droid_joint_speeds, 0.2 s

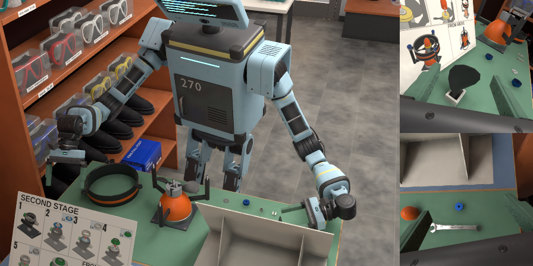R joints 59 18 -25 71 -145 76 -4, 671 -217 195, 55 22 -81, 38 -93 0, 110. L joints 3 29 40 71 102 -99 91, 326 483 72, 55 -81 -23, -80 -58 13, 76. Torso joints 512. Base. Camera 1529 845 1259, -71 -43 -56, -51 86 -1

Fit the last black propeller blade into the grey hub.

[-0.01, 0.01, 0.00, 0.02, 0.00, 0.01, 0.00, 0.00, 0.05, -0.11, -0.11, -0.02, -0.10, 0.12, -0.06, 0.31, 0.000, 0.000, 0.000, 0.00]
